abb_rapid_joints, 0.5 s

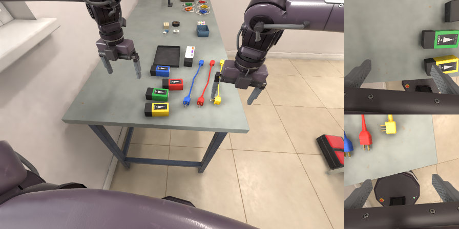R joints 129 20 -119 93 -75 36 158, 503 -94 941, 0 0 -100, 0 -100 0, 110. L joints -40 144 37 88 -73 39 129, 532 309 949, 0 0 -100, 0 -100 0, 110. Torso joints 586. Camera 128 19 1288, 59 14 -80, 24 -97 0
T_ROB_R: MoveAbsJ [129.4,20.1,-118.9,92.8,-74.8,35.7,158.1], vmax, fine, tool0;
T_ROB_R: g_MoveTo 110.0;
T_ROB_L: MoveAbsJ [-39.7,144.3,36.6,87.8,-73.2,39.3,129.0], vmax, fine, tool0;
T_ROB_L: g_MoveTo 110.0;
Set_torso [585.5];

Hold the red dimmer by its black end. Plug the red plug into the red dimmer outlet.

T_ROB_R: MoveAbsJ [130.5,19.7,-118.9,91.9,-75.7,37.1,157.2], vmax, fine, tool0;
T_ROB_L: MoveAbsJ [-38.7,145.1,36.4,87.1,-74.1,40.5,128.3], vmax, fine, tool0;
Set_torso [534.7];
